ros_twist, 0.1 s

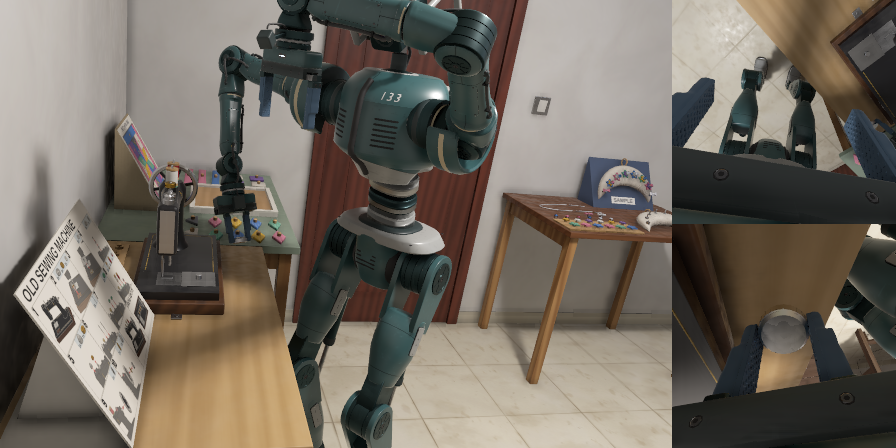R 180 -339 68, 9 45 -89, -95 31 6, 38. L 414 44 486, 0 0 -100, 0 -100 0, 110. Base. Camera 1144 810 641, -73 -61 -32, -67 73 13

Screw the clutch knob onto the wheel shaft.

right_twist: {linear: {x: -0.009, y: -0.028, z: 0.023}, angular: {x: 0.21, y: -0.02, z: -0.15}}
right_gripper: {position: 0.027}
left_twist: {linear: {x: 0.000, y: 0.000, z: 0.000}, angular: {x: 0.00, y: 0.00, z: 0.00}}
left_gripper: {position: 0.110}
cmd_vel: {linear: {x: 0.000, y: 0.000}, angular: {z: 0.00}}
